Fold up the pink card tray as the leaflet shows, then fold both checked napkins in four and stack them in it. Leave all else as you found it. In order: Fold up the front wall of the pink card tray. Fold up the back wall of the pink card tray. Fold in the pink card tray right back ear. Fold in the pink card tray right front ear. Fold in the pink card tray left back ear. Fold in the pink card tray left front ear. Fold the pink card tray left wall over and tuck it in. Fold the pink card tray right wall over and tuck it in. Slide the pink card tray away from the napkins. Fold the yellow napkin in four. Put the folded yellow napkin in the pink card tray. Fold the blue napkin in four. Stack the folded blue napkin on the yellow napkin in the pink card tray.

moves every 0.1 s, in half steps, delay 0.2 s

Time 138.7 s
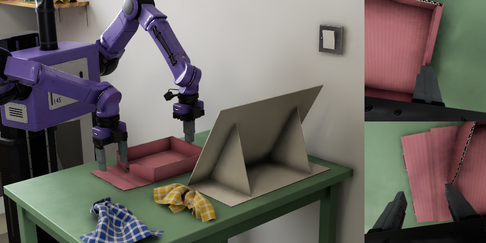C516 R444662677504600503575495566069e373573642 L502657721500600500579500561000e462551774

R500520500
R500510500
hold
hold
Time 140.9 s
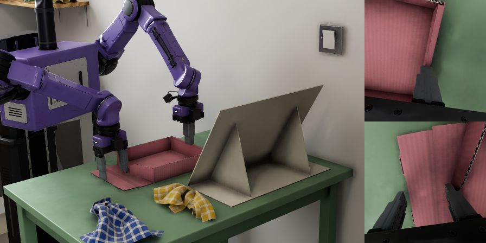C516 R444667677504600503574495567069e375574642 L502658721501600500579499561000e463552773

hold
L501518502
L501514502
L501504502
L498496501499500503500
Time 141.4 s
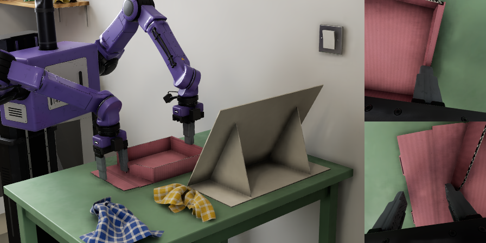C516 R444667677504600503575495567069e375574642 L502658721501600500579499561000e463552773

L492488496497500505500
L486486490494500508500
L472496478487500517500
L460514469482500523500
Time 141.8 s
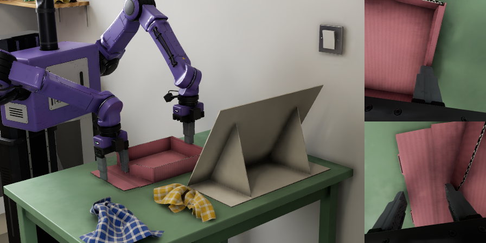C516 R444667677504600503575495567069e375574642 L501657720498600499579502561000e463551775

L457532466479500526500
L458544468479500526500
L461548471481500525500
L466548475484500522500
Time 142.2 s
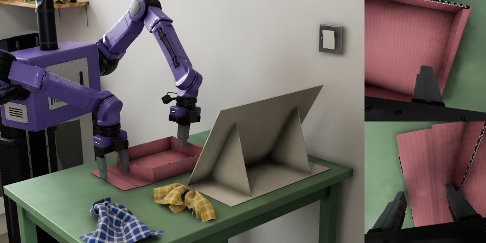C516 R444667677504600503575495567069e375574642 L493662714482597486577523559000e470555778

L477540482488500515500
L486532490492500509500
L492520496
hold
